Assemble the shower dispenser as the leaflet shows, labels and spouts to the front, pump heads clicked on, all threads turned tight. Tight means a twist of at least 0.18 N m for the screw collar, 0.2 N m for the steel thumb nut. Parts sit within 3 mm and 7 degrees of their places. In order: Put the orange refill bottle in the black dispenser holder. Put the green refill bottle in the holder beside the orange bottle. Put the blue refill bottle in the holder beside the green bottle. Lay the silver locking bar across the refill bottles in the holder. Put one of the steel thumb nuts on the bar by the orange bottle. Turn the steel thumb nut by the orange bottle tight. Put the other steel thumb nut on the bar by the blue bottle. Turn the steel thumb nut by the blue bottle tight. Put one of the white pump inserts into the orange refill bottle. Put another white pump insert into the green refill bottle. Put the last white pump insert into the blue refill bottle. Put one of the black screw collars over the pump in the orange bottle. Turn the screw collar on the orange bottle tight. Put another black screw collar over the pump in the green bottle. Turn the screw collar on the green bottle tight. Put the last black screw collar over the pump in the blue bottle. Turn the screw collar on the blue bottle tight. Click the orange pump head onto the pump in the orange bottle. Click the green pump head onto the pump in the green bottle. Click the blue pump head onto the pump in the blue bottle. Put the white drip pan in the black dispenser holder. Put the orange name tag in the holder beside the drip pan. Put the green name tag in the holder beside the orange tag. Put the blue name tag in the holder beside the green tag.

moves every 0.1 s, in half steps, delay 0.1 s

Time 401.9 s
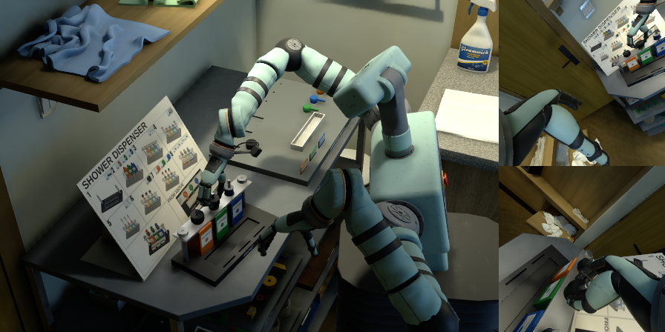C538 R470798600501600501429501429026t513521604i520559605m505560605e521739680 L513752507500600500599500485080t513510603i518411604m503410605e576756464

R500498503501604502500t501507499i500497500m500496499
R501496502501604502500t501505499i500498499m500497499
R501496502501602502500t500503499i500498499m500498499
R501498504503602503500t500502500i500499500m500499500e521468374
R503498503503598503500t500501500i500501500m500501500
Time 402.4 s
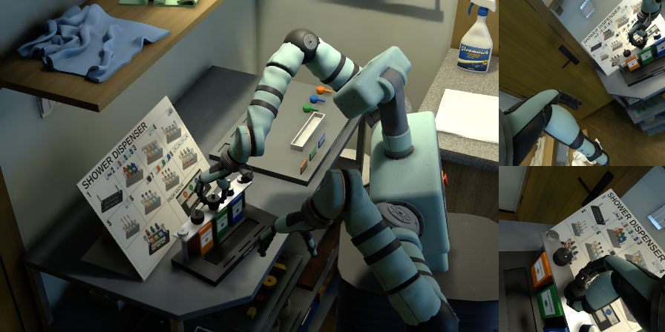C538 R469798600501600499404501528028t512519604i520560605m506561605e529718649 L513753507500600500599500485080t513510603i518411604m503410605e575756464

R503496500501568502500t501500500i500502500
R503496500503528500500t501499500i500502500m500502500e492512475
R503496503503472500500t501498500i500503500m500502500
R504498505500422500500t500497500i500503500m500503500
R504498505500400500500m500502500
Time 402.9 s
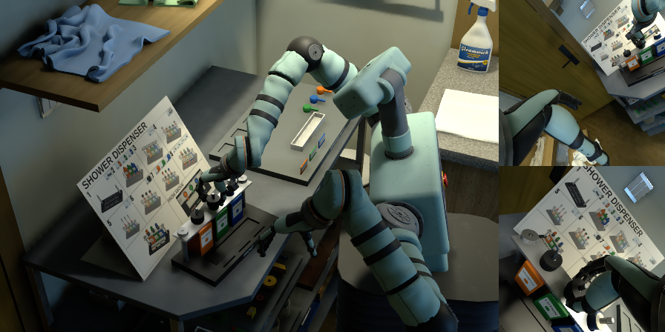C538 R469798600500600501408500539033t513517605i520563605m506563605e529718644 L513753507500600500599500485080t513510603i518411604m503410605e575756464

R503498503500396500500t500497500m500501500
R503498500499396498500t500498500m500499500
R503498500499396498500
R501496502497398500500
R503496503497398500500t500504500i500498500m500497500
